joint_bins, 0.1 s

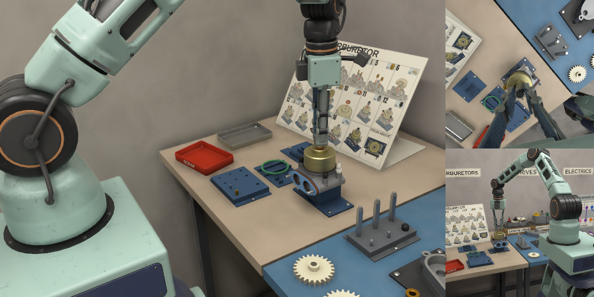R joints 95 48 29 82 -25 57 -123, 165 -559 177, 0 1 -100, -89 45 1, 22. Torso joints 433. Base. Camera -539 -2 610, 81 -37 -46, -45 -89 -9

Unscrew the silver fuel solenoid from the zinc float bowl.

128 128 128 128 128 128 128 25 128 128 128 128
